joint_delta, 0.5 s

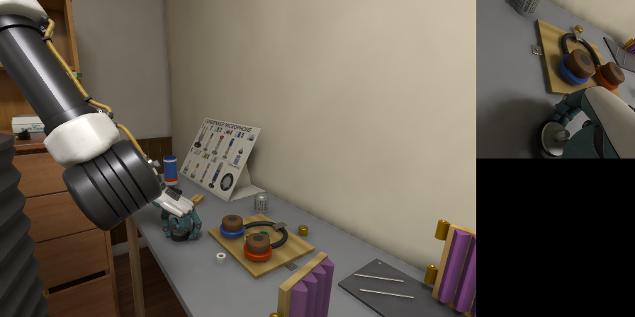R joints -33 29 112 -6 -97 122, 160 -458 16, 0 0 -100, -33 -94 0, 48, tips 15 14 125, 24 77 125, 6 77 126, -10 40 66, -21 39 59. Torso joints 442. Base. Camera -488 -397 402, 91 -32 -26, -32 -95 2

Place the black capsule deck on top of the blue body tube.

R499501502501499501483t501515498i499493499m500492498r500500497l500500498
